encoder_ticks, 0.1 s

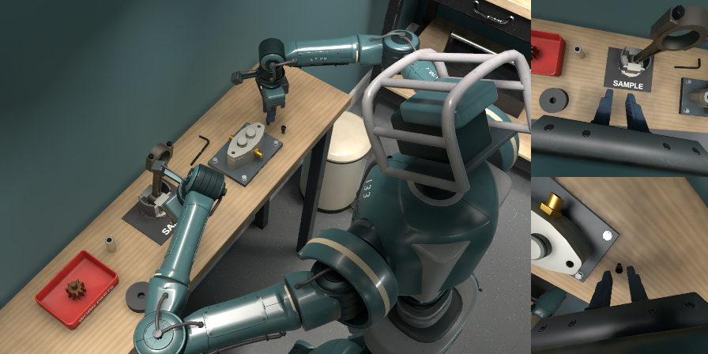R joints 82 30 -89 74 -96 86 -14, 553 -172 47, -1 -1 -100, 85 -53 0, 26. L joints 75 61 -71 125 -118 86 63, 462 240 146, 47 1 -88, 3 -100 0, 22. Torso joints 427. Base. Camera -155 707 1320, 37 -46 -81, -74 -67 4
2979,2386,1036,2886,957,3023,1888,26,2903,2747,1236,3476,710,3025,2767,22,427,0,0,2048

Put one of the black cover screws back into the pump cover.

2968,2383,1032,2881,950,3010,1887,26,2903,2747,1236,3476,710,3025,2767,22,427,0,0,2048
